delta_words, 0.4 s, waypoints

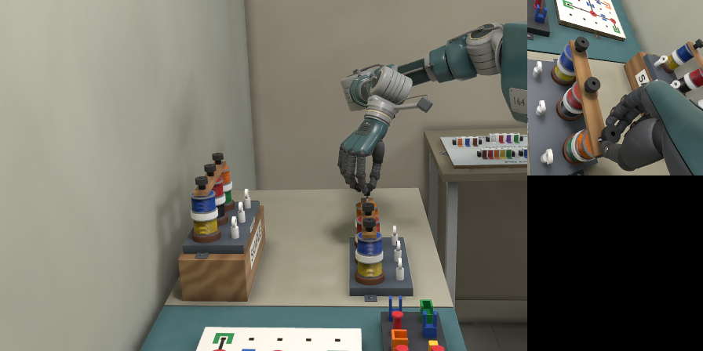R 194 463 1380, 0 100 -1, -73 -1 -68, 17, tips 15 29 125, 22 62 125, 4 60 125, -13 56 122, -28 58 109. Base. Camera 620, -2 30 95, 100 6 0

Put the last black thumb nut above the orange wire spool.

R left 1 down 10 away 1 tipnear 1 tipright 1 close 15t501508498i499494498m500497499r500500500l500500500 B500500500
